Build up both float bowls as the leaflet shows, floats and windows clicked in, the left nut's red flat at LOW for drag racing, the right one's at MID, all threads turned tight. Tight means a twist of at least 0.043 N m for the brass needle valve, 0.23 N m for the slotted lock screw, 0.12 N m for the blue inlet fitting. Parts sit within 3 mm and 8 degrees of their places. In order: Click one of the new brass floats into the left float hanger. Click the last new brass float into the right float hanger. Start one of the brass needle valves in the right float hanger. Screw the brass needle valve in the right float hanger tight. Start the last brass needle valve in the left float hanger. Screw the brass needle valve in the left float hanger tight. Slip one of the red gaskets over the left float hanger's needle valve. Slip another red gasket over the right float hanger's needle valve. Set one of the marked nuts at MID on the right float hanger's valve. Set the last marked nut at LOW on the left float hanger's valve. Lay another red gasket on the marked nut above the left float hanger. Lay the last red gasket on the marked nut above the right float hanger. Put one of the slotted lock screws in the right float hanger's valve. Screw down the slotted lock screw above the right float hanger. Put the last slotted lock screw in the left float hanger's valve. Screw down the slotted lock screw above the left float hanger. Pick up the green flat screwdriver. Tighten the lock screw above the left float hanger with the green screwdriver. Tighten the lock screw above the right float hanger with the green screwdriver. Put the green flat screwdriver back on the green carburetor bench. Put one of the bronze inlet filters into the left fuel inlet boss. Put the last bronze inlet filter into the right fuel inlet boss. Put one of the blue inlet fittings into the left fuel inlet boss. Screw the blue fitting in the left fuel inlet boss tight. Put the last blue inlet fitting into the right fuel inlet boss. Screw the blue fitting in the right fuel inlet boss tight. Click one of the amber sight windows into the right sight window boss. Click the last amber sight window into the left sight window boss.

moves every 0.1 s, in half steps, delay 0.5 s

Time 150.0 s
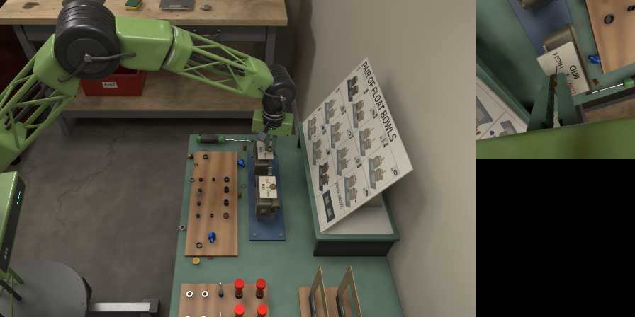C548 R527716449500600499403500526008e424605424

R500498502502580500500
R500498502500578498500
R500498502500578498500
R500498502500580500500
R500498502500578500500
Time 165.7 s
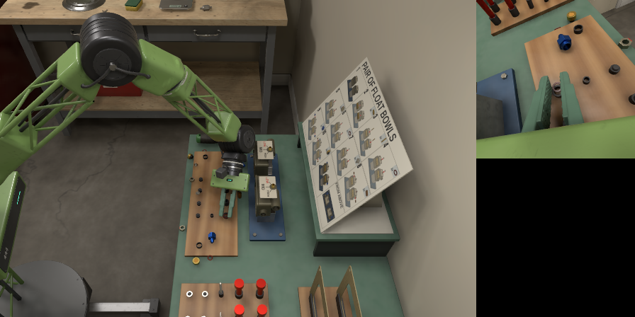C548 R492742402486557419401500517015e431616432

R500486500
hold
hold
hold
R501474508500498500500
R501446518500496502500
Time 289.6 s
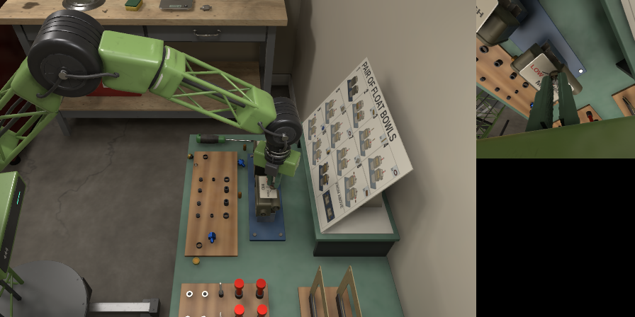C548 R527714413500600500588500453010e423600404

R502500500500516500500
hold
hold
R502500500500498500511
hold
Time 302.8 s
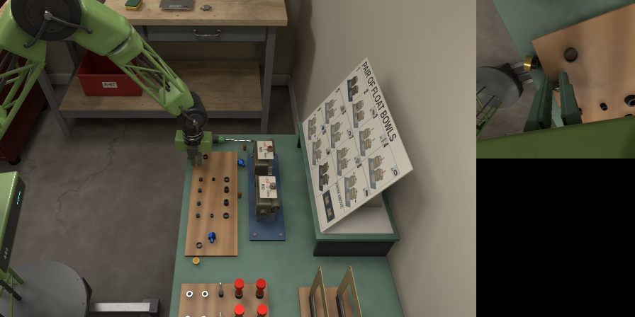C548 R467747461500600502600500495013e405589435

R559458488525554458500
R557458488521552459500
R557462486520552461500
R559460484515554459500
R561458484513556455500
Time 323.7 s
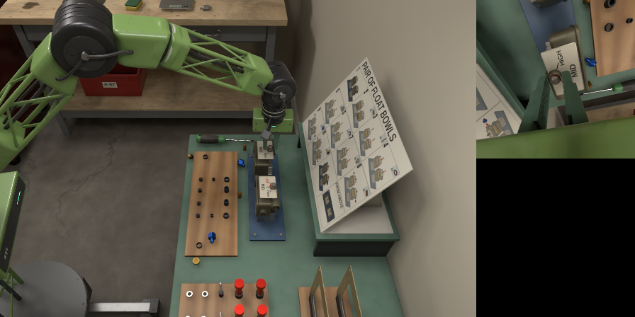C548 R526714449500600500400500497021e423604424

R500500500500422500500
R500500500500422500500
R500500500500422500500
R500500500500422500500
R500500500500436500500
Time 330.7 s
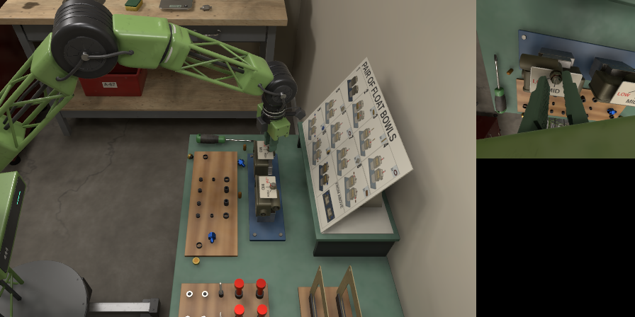C548 R526713449500600500542500409021e424604424

R500500500500422500500
R500500500500422500500
R500500500500422500500
R500500500500422500500
R500500500500422500500
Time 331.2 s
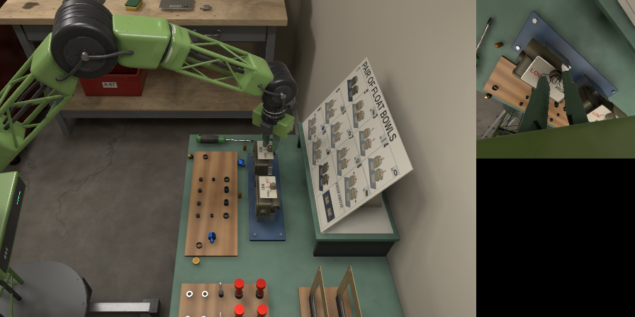C548 R526713449500600500586500449021e424604423

R500500500500422500500
R500500500500422500500
R500500500500422500500
R500500500500422500500
R500500500500422500500
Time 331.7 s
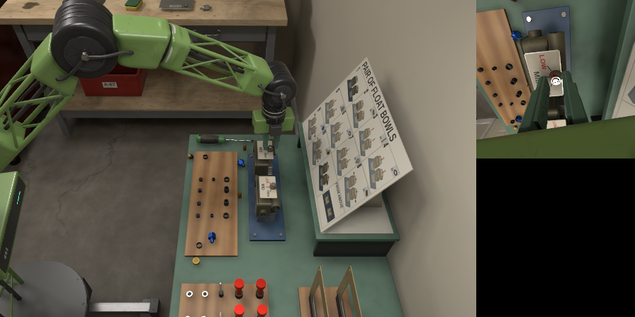C548 R526713449500600500599500515021e424604424

R500500500500422500500
R500500500500422500500
R500500500500424500500
R500500500500424500500
R500500500500422500500
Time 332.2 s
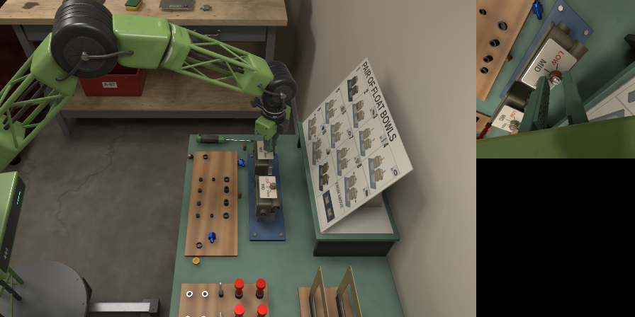C548 R526713449500600500555500583021e424604424

R500500500500422500500
R500500500500422500500
R500500500500422500500
R500500500500422500500
R500500500500422500500
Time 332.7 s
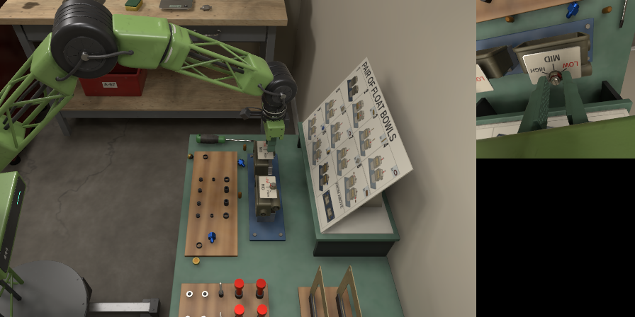C548 R526713449500600500484500599021e424604423

R500500500500422500500
R500500500500422500500
R500500500500422500500
R500500500500422498500
R500500500500422498500
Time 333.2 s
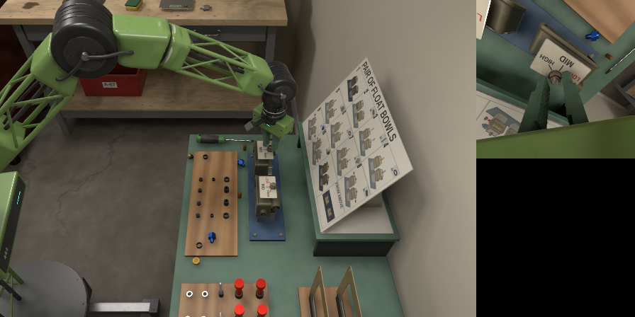C548 R526713449500600500420500560021e424604423

R500500500498422500500
R502500500498422500500
R500500500500422500500
R500500500500422500500
R500500500500422500500
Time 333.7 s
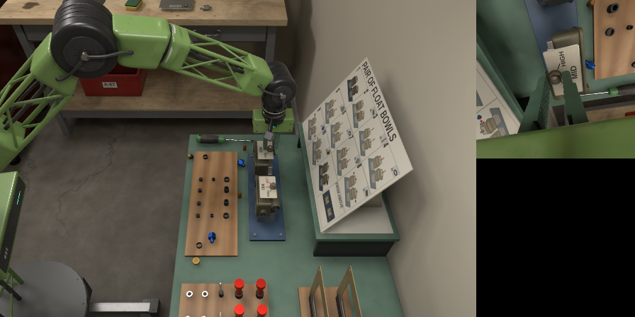C548 R526714449500600500401501489021e423603423

R500500500500422500500
R500498500500424500500
R500500500500424500500
R500502500500424500500
R500500500500448500500
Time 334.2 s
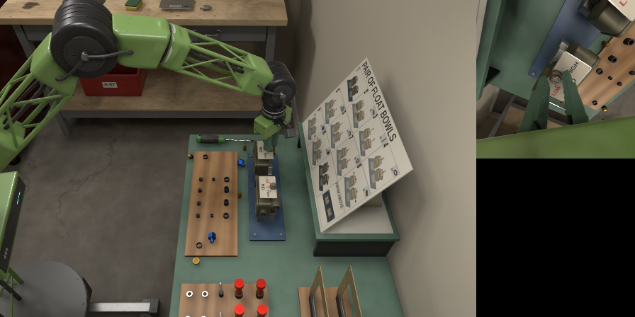C548 R527714449500600500436500423021e424604424

hold
hold
R500500500500500500486
hold
hold
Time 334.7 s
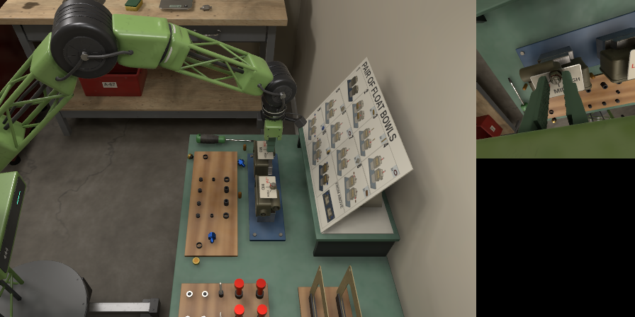C548 R526713449500600500502500400021e423604424

hold
R500500500500502500500
R500498500500528500500
R500498500500560500500
R500498500500574500500
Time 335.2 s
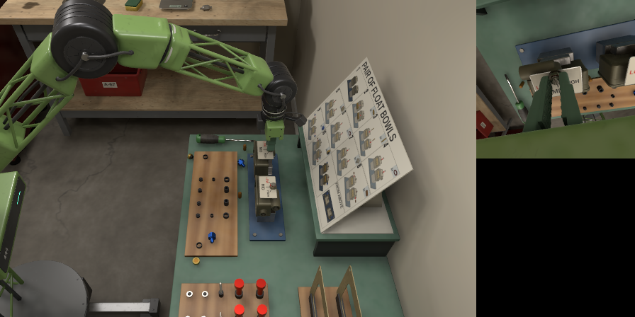C548 R526714449500600500506500400013e424604424

R500498500500578500500
R500498500500578500500
R500498500500578500500
R500498500500578500500
R500498500500578500500
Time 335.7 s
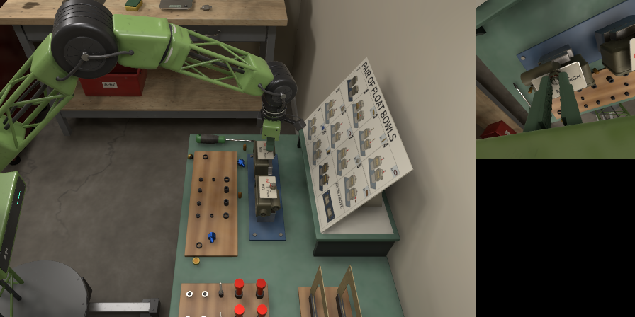C548 R526714449500600500476500403013e424604424

R500498500500578500500
R500498500500578500500
R500498500500578498500
R500498500500578498500
R500498500500578500500
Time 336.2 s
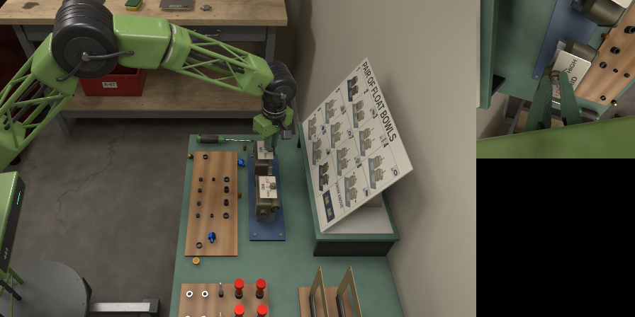C548 R526714449500600500416500446013e424604424

R500498500502578500500
R500498500502578500500
R500498500500578500500
R500498500500578500500
R500498500500578500500
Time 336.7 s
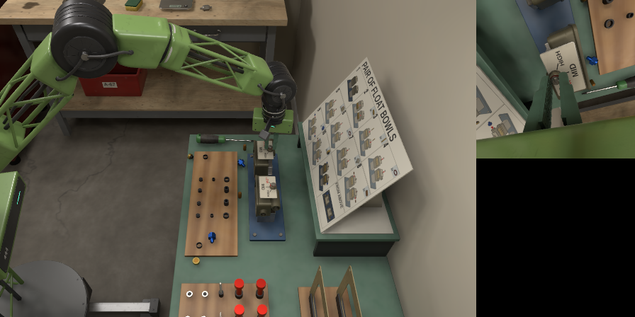C548 R527714449501600500402501518013e423604424

R500498500500578500500
R500498500500578500500
R500498500500578500500
R500498500502578500500
R500498500502578500500
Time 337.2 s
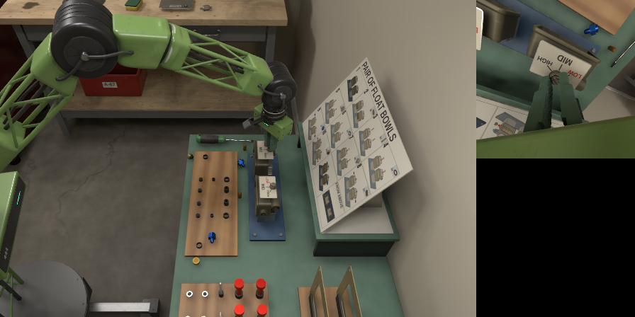C548 R527714449500600500441500581013e424604424

R500498500500578500500
R500498500500578500500
R500498500500578500500
R500498500500578500500
R500498500500578500500
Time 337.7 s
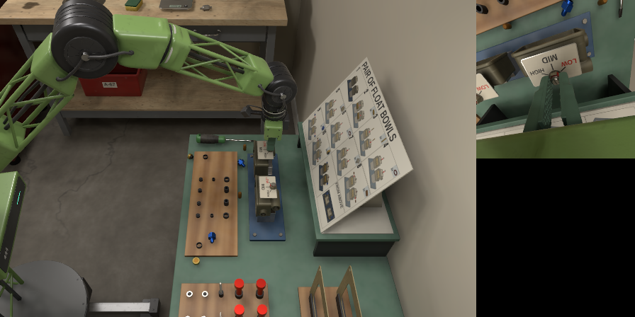C548 R527714449500600500512500599013e424604424

R500498500500578500500
R500498500500578500500
R500498500500578500500
R500498500500578500500
R500498500500580498500
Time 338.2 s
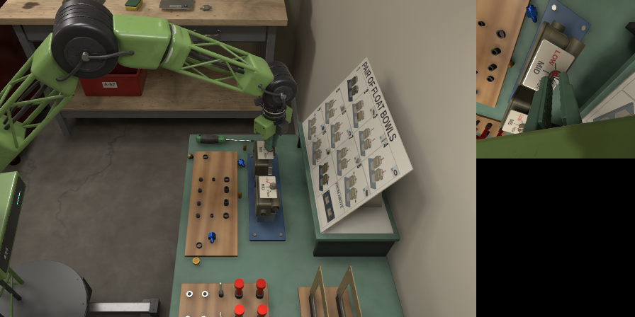C548 R527714449500600500577500564013e424604424

R500498500500574498500
R500498500500544500500
hold
R500498500500502500500
hold
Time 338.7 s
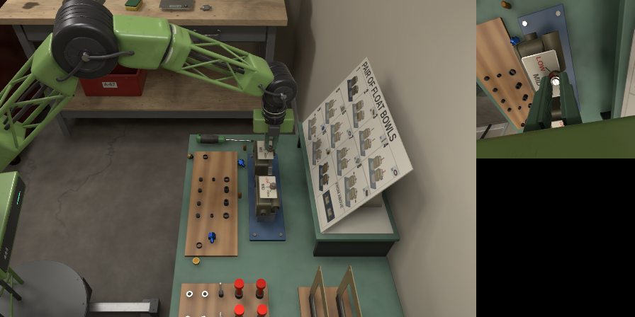C548 R527714449500600500600500494013e424604423

R500498500500506500500
R500498500500534500500
R500498500500564500500
R500498500500576500500
R500498500500578500500
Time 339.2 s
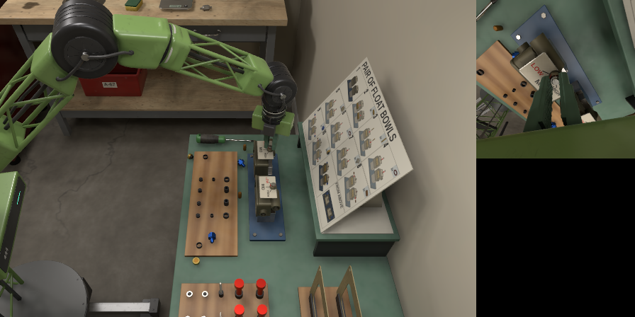C548 R527714449500600500594500467013e424604424

R500498500500576500500
R500498500500550500500
R500498500500518500500
hold
hold
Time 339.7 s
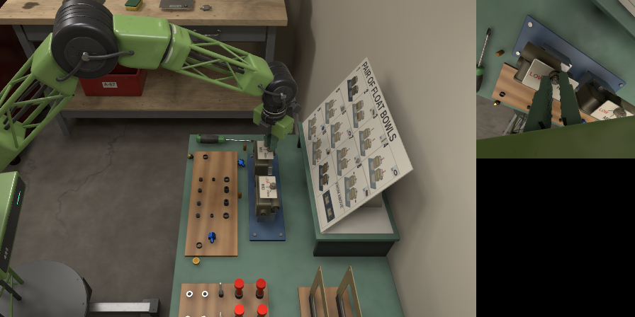C548 R526714449500600500568500426013e424604424

hold
hold
R500496500
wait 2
R500496500500500498510
R500496500500500498508
R498498500500500500500
R500502502
R500500500500488500500
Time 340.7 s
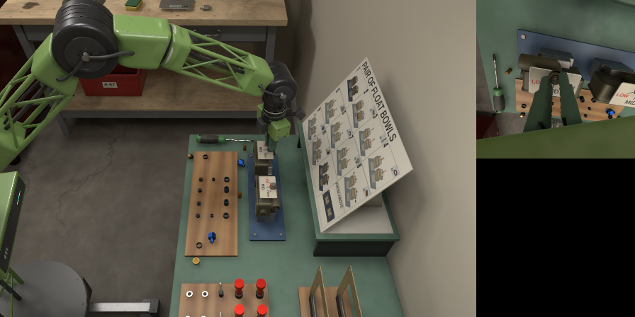C548 R526714449500600500543500410013e424604424

R500498500500458500500
R500498500500432500500
R500500500500422500500
R500500500500422500500
R500500500500422500500
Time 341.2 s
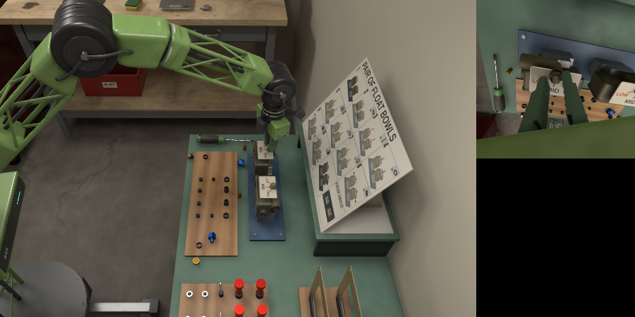C548 R526713449500600500544500410021e423603424

R500500500500422500500
R500500500500424500500
R500500500500424500500
R500500500500422500500
R500500500500422500500
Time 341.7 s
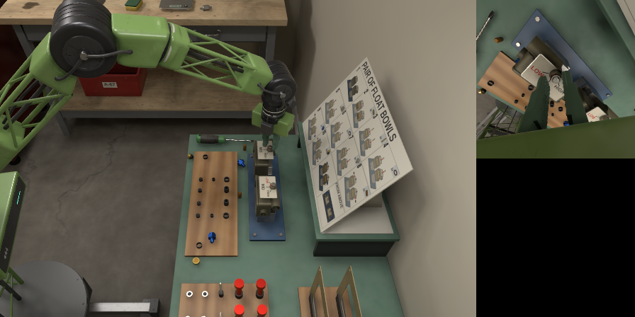C548 R526713449501600500590500457021e423603424

R500500500498422500500
R500500500498422500500
R500500500500422500500
R500500500500422500500
R500500500500424500500
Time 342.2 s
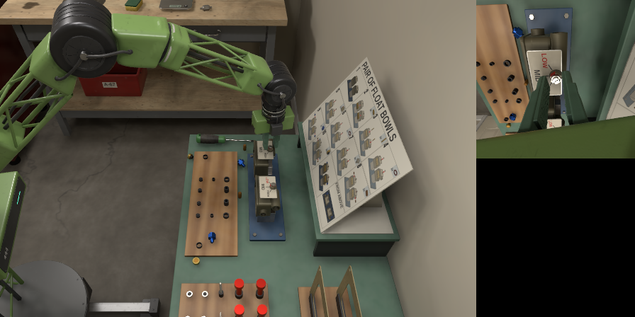C548 R526713449501600500595499530021e423603423

R500500500500424500500
R500500500500422500500
R500500500500422500500
R500500500500422500500
R500500500498422500500
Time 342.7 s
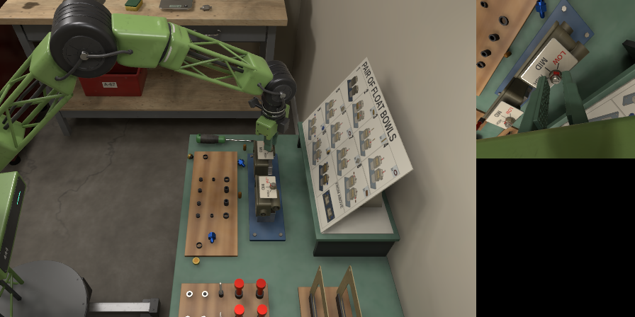C548 R526713449501600500549500587021e423603424

R500500500498422500500
R500500500500424500500
R500500498500424500500
R500500500500422500500
R500500502500422500500
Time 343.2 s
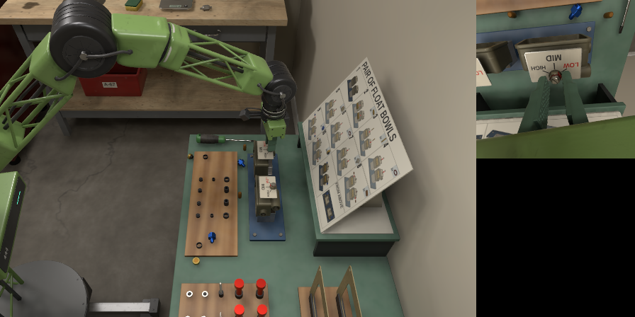C548 R526713449501600500476500597021e423603423

R500500500500422500500
R500500500500422500500
R500500500498422500500
R500500500498424500500
R500500500500424500500
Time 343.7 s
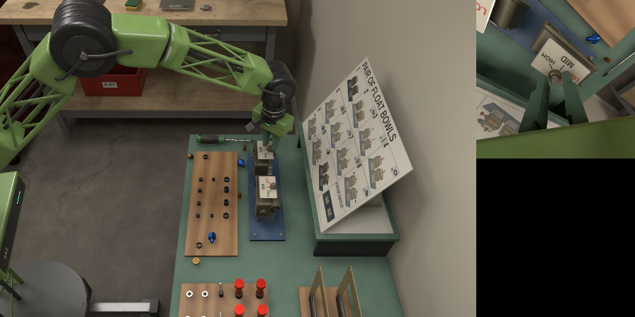C548 R526713449501600500416500554021e423603423

R500500498500422500500
R500500500500422500500
R500500502500422500500
R500500500500422500500
R500500500500422500500
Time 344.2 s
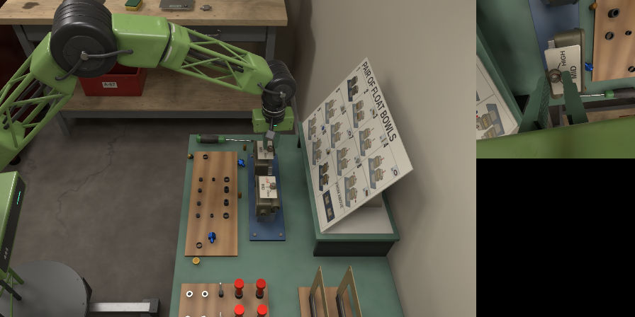C548 R526713449500600500402500482021e423603424

R500500500500424500500
R500500500500424500500
R500500500500422500500
R500500500500434500500
R500500500500466500500
